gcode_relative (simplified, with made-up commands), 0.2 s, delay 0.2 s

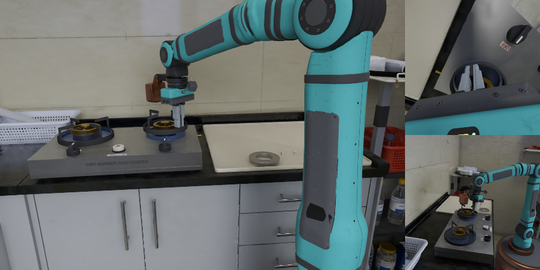R 559 282 123, 0 0 -100, -70 71 0, 6. Camera -461 302 402, 95 -9 -30, -10 -99 -2

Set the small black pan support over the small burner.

G91 G1 X0.0 Y-0.1 Z-5.1 A0.0 B0.0 C0.0 S0.0
